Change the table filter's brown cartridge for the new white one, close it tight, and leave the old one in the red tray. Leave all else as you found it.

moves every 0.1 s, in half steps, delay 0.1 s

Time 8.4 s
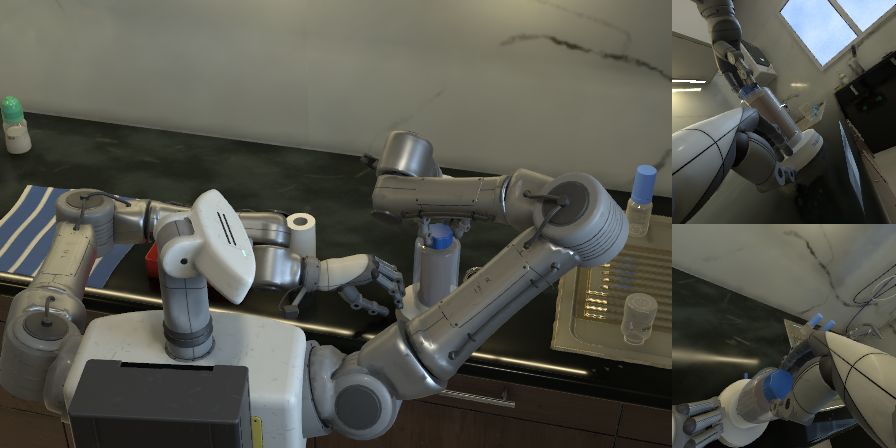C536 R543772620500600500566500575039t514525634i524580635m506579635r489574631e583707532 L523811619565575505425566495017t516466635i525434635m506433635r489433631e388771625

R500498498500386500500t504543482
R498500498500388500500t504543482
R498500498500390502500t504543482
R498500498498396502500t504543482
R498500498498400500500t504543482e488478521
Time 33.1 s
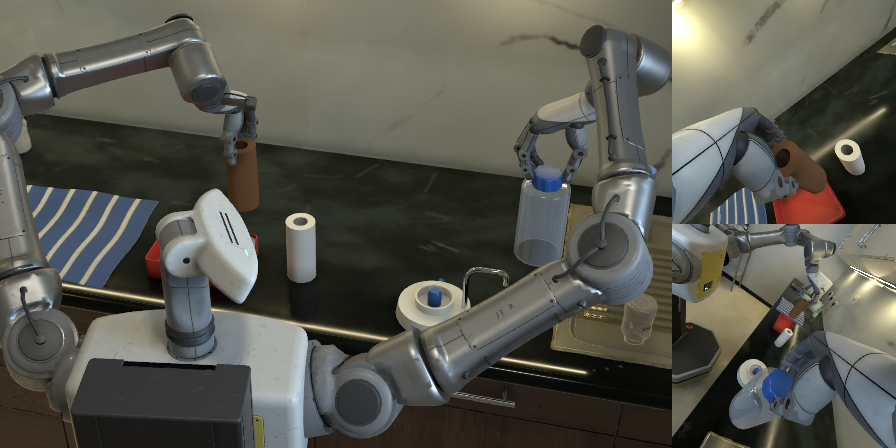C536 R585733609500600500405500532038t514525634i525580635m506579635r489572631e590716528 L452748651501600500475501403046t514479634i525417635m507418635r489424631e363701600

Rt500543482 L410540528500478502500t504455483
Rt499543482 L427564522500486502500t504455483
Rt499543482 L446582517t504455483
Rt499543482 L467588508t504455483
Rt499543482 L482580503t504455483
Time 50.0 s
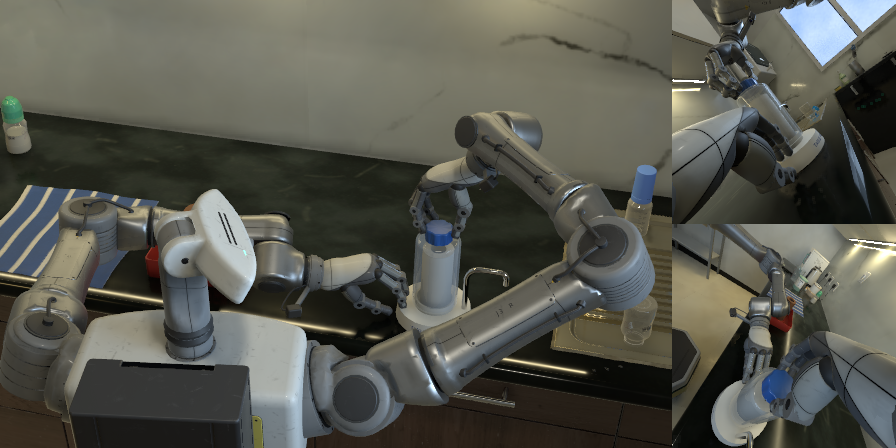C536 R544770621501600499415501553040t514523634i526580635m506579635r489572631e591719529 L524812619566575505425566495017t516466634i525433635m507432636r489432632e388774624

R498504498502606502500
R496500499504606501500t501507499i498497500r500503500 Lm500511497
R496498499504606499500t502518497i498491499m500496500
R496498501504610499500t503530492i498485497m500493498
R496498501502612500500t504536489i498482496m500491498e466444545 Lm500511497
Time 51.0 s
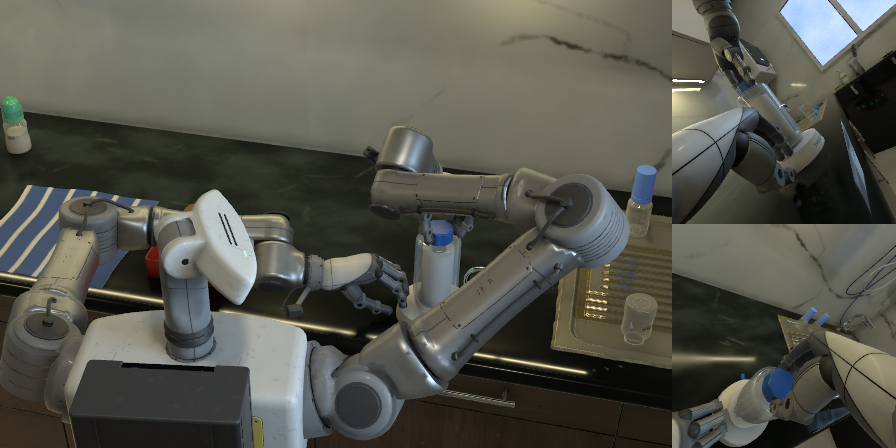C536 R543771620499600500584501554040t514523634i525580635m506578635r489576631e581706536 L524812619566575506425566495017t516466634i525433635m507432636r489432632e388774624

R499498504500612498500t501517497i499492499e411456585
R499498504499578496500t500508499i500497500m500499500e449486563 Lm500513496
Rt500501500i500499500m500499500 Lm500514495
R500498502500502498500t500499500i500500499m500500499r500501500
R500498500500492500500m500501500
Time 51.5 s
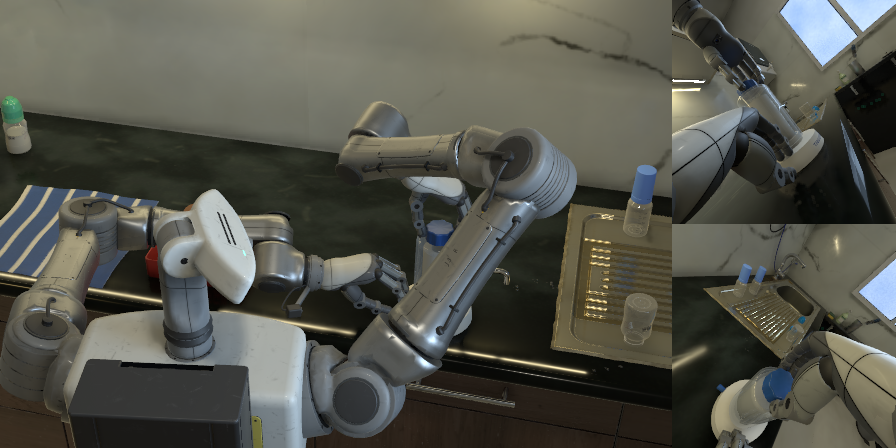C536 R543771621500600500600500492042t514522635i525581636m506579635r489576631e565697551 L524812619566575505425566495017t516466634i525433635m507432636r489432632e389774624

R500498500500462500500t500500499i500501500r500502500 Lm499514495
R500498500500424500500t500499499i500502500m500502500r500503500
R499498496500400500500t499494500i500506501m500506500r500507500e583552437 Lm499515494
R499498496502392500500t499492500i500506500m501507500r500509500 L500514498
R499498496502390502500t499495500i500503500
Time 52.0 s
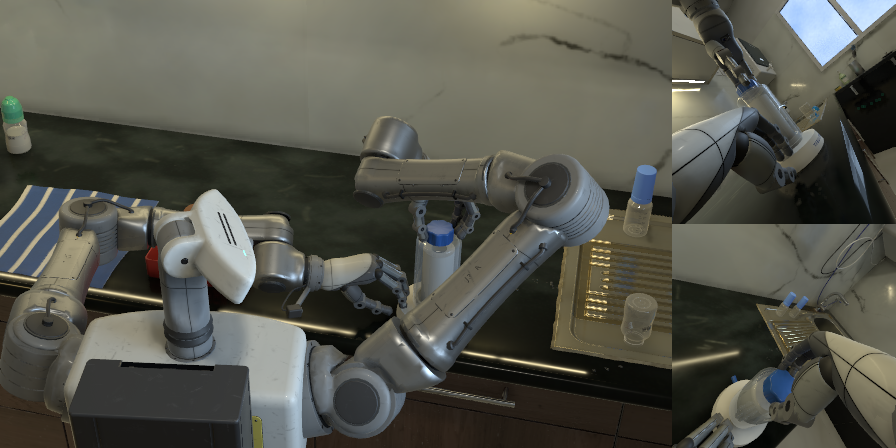C536 R543770621500600499588500548051t513518634i525585636m506584635r489581632e575702543 L524812619566575505425566495017t516466634i525433635m507432636r489432632e389775624

R499498496500390502500t500499500m500501500 Lm499515494
R499498496500390500500m500499500
R498498498502390502500
R498498500502392502500
R500498500500392502500 Lm500515494
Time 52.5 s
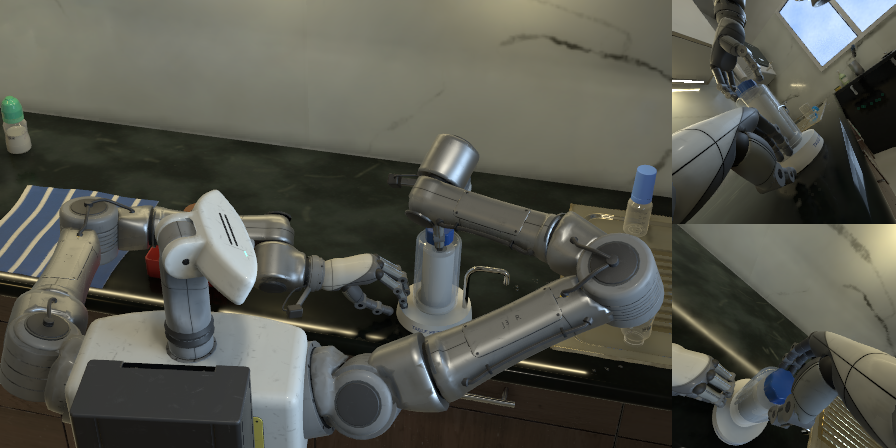C536 R543770620501600499506501600055t513515634i525587635m507586635r489586631e594722524 L525812619566575505425566495017t516466634i525433635m506432635r489432632e389774624

R500498500500392502500
R500496500501394504500r500499500 Lm500516494
R500496500500396502500t501504500i500496500m500497500r500496500e483472536
R498496500500394502500t501505500i500495500m500495500r500495500
R496496501498418502500i500495500r500495500
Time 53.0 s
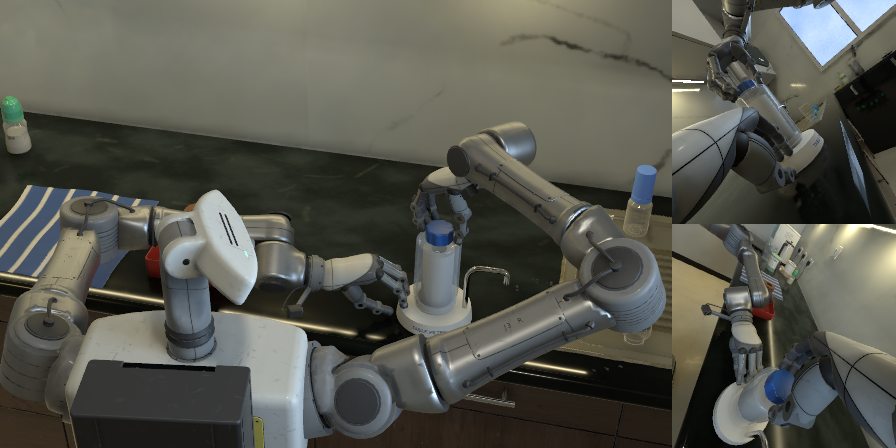C536 R544770620502600500421501561052t513517634i525585635m507585635r489584632e595724524 L525811619566575505425566495017t516466634i525433635m506433635r489432632e389774624

R494496501498456502500t501504500i500495500m500495500r500495500
R498498498498482502500t501504500i500495500m500495500r500496500
R500498498498492502500t500499500 Lm500517494
R500500500500524500500t501517497i499491499m500496499r500497500
R500500500500568498500t503534490i498482496m500491497
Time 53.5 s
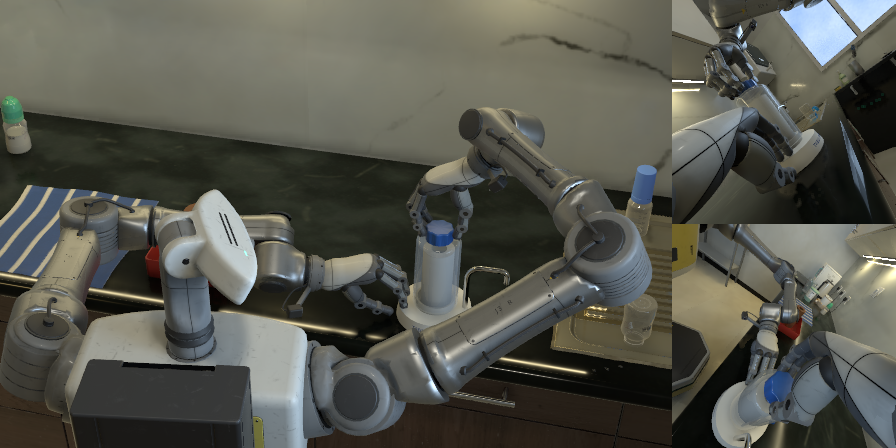C536 R543770621500600500406500535043t514520634i525579635m507580636r489578632e591719532 L524811619566575505425566495017t516466634i525433635m506432635r489432632e389774624

R501500496500596498500t505542484i498478493m500489496
R499500496500604500500t503536488i498479494
R496498499502606502500t502530490m499486496r500497500
R496498499502606500500t502526493i497481496m499487497
R496498499502608500500t501521495i497485497m499490498
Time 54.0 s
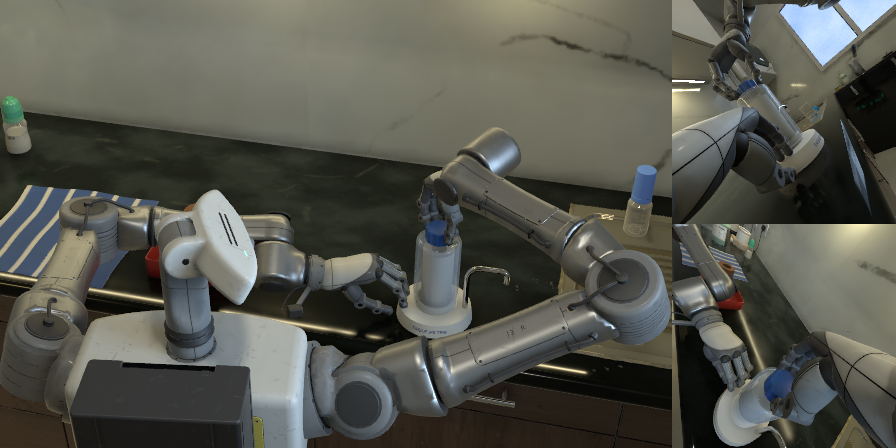C536 R543770620500600499467501594039t514525634i526580635m507581635r489575632e596726521 L524811619566575505425566495017t516466634i525433635m507432636r489432632e388774624

R498498500502612498500t501516497i498487498m500492499e477458537
R498498500502614498500t500512498i498489498m500493499 Lm499518493
R498500500502614498500t500510498i499491498m500494498
R500500498500614498500t500509498i499492498
R500498498500612500500t500509498e414418582
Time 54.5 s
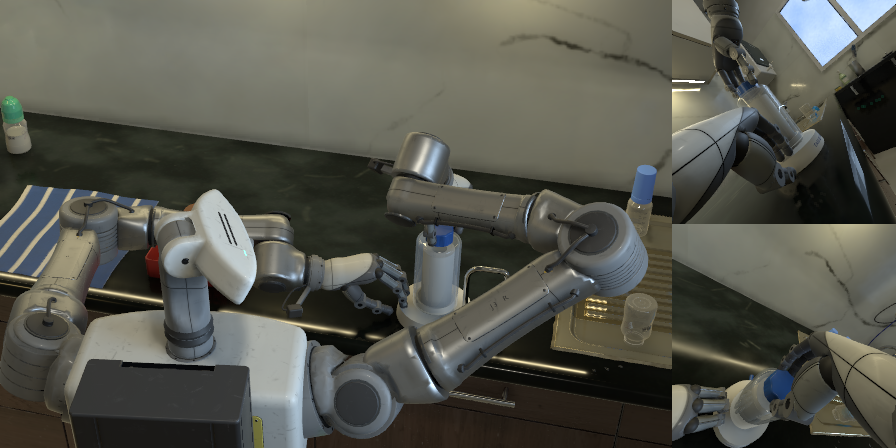C536 R543771621499600500564500577041t514523634i526579636m507580635r489573631e588714531 L524811619566575505425566495017t516466634i525433635m507432636r489432632e389774624

R499498496500612498500t500513497i498490498m500493498 Lm499518492
R499498496500614498500t501520495i498486497m500492498
R499498496500598498500t501515497i498491498m500495499e417460567
Rt500504500i500498500m500499500
R499498496498508498500t500499500i500501500m500501500
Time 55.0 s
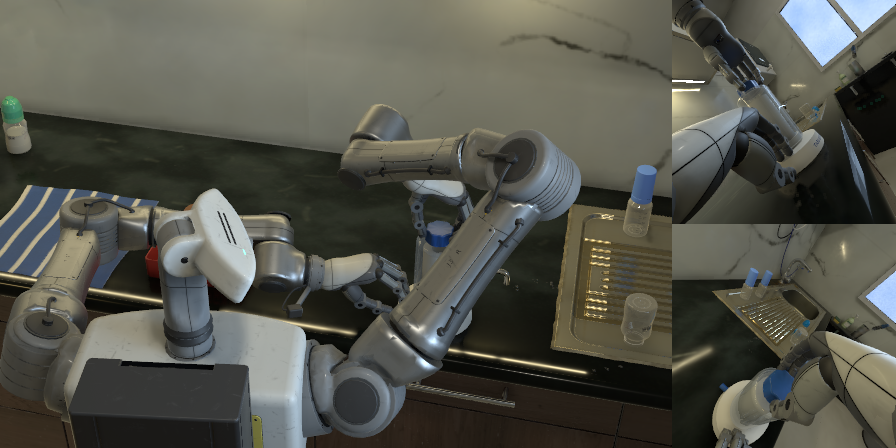C536 R543771621500600501600500493040t514523634i526579635m507579635r489573631e566697549 L524811619566575505425566495017t516466634i525433635m507432636r489432632e389774624

R499498494498494500500t500499500i500501500m500502500r500501500
Ri500502500r500502500 Lm499518492
Rt500499500m500502500
Rt499497500i500504500m500504500r500504500
Rt499494500i499505500m500505500r500508500
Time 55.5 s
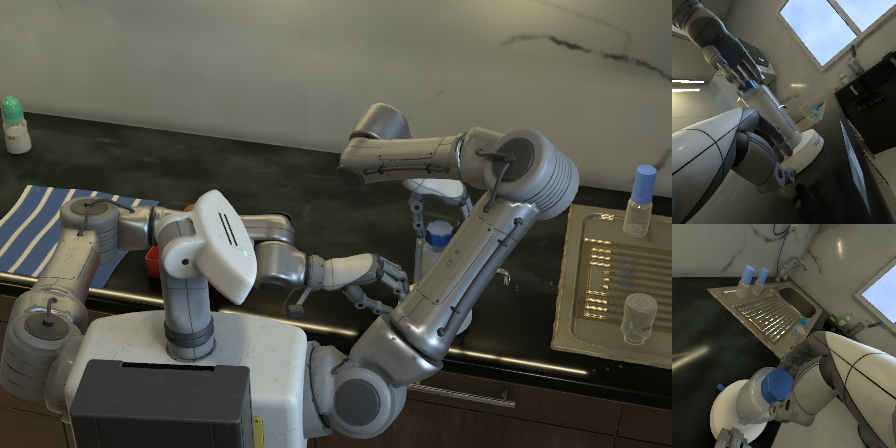C536 R543771620500600500600500495045t514520634i526581635m507582635r489575631e565697550 L525811619566575505425566495016t516466634i525433635m506433635r489432632e389774624

Rt499495500r500511500
R498500502t500498500
hold
hold
R498498500
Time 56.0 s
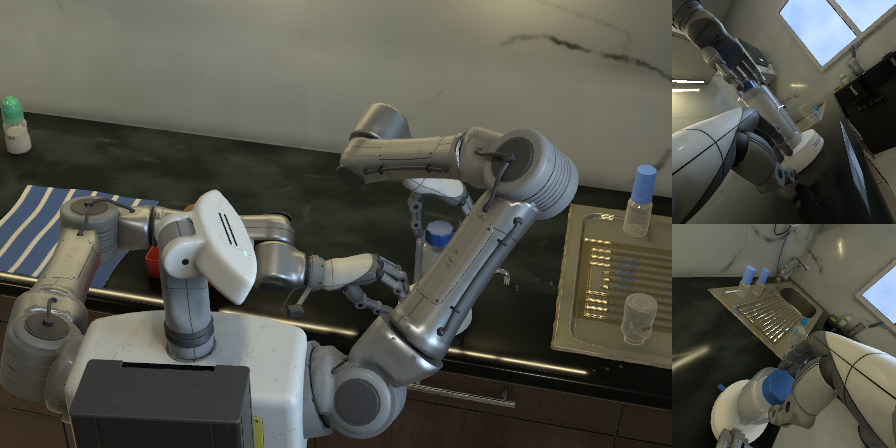C536 R543771621500600500600500495054t513516634i525586635m507586635r489586631e565697551 L525811619566575505425566495016t516466634i525433635m506433635r489432632e389774624

hold
R498498498500498500500
R498498498500468500500 Lm501519492
R498498500502426500500
R500498498502400500500e584552439
R499498496500392500500 Lm497519492
R499498496500390500500
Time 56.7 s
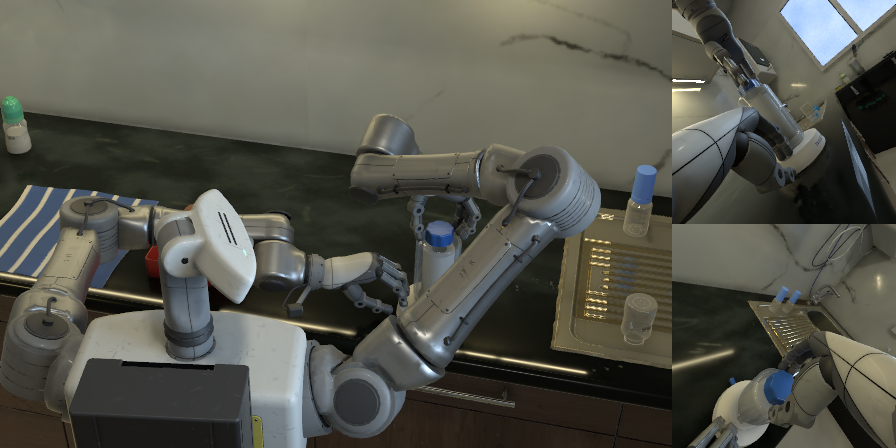C536 R543771621500600500592500539054t513516634i525586635m507586635r489586631e575702543 L525811620566575506425566495017t516466634i525433635m510433636r489432632e389774624

R497498496500390500500
R500500498502390502500 Lm498519492
R500500498502390502500
R500498498500390502500
R500498498500390502500
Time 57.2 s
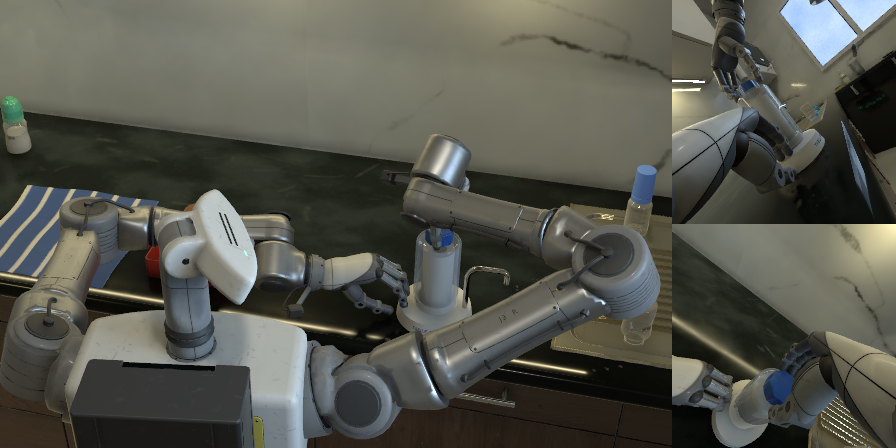C536 R543771621501600499517500599054t513516634i525586635m507586635r489586631e593722525 L525811620566575506425566495016t516466634i525433635m508433635r489432632e389774624

R500498500500392502500
R500498500500396502500t500502500i499500500
R500496500500398502500t501505500i499496500m500496500r500496500e483472536
R498496500500396502500t501506500i500495500m500495500r500495500
R496496501501416504500i500495500r500495500
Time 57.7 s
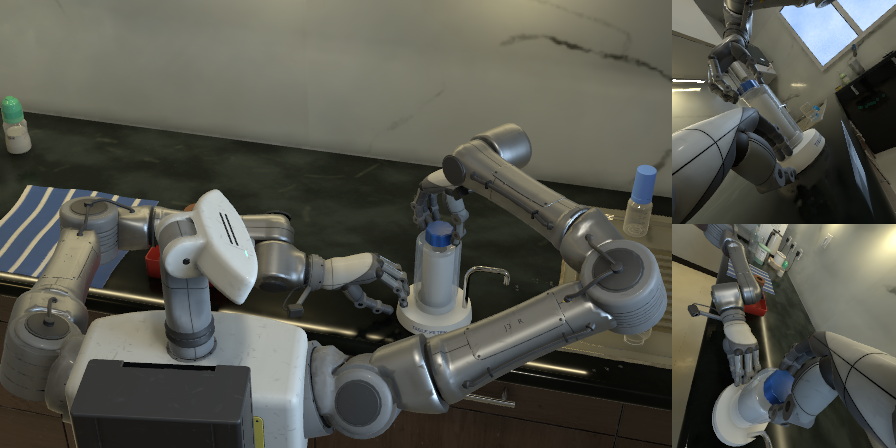C536 R544771621502600500428501569052t513517634i525585635m507586635r489586632e594723524 L525811620566575506425566495017t516466634i525433635m508433635r489432632e388774624

R496496501501454504500t501504500i500495500m500495500r500495500
R498498498498482500500t500499500i500495500m500495500r500496500
R498498498498490500500t500504499i500498500m500499500r500495500
R498500498500518500500t502522495i499489498m500496499
R500500498500564498500t504539488i498481495m499492497 Lm497520491
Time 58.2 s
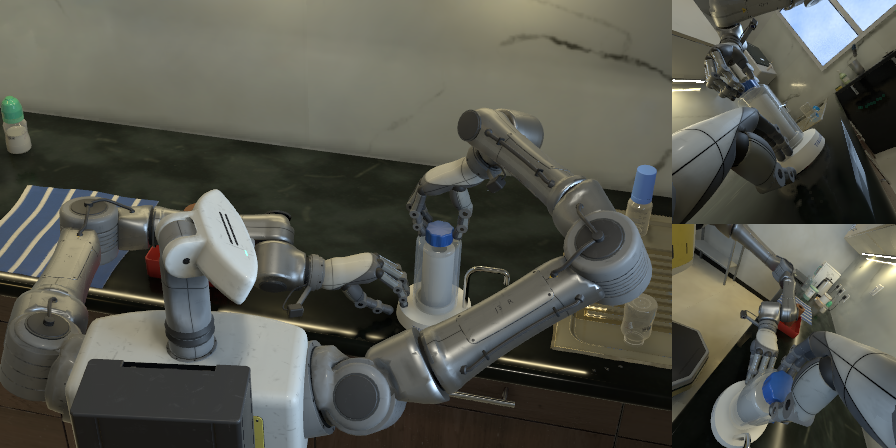C536 R543771621500600500406500533043t513519634i525579636m507579635r489578632e590718532 L525811620566575506425566495016t516466634i525433635m508433635r489432632e388774624

R499500496500594498500t504541486i498479494m499490497
R497498496500604500500t504538487i498477493m500488496
R496498499502604502500t503532490i498479495m500489497r500497500
R494498499502606500500t502527493i498482496m500490498 Lm500519492
R494498499502608500500t501521495i498486497m500493499r500498500
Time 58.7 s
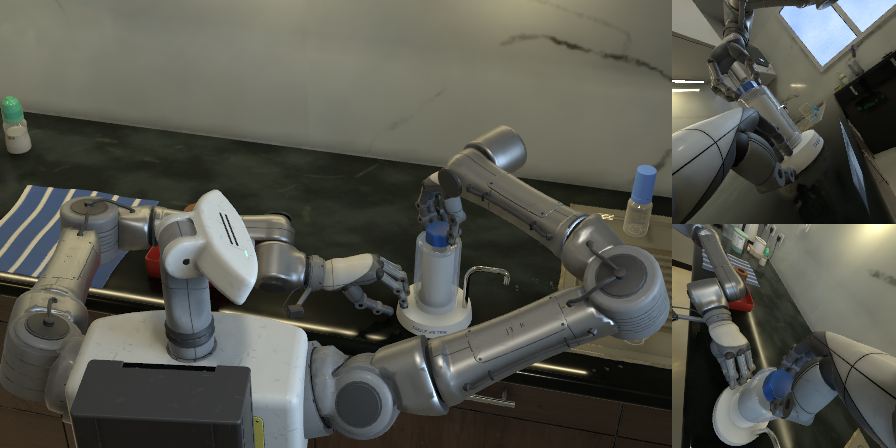C536 R544771621500600499456501590039t514524634i526579635m507579635r489575632e596726521 L525811619566575505425566495016t516466634i525433635m505434635r489432632e389774624

R494498501502610500500t501516497i498489498m500495499e478462535
R496500501502614498500t500512498i499491499m500496499
R496500501502614498500t500509498i499493499m500497499
R496498501502614498500t500509498m500496499
R496498501500614498500t500511498e412416582
